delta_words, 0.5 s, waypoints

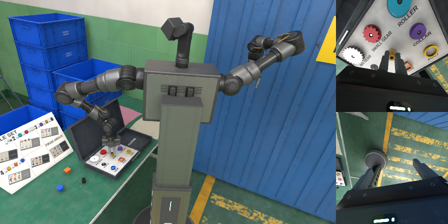R 577 545 1387, 0 100 0, 100 0 2, 110. L -286 978 1129, 0 100 0, 99 0 16, 17. Base. Camera 1845, 4 50 87, 100 -8 0

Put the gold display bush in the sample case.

R down 1 L down 9 close 17 B500500500
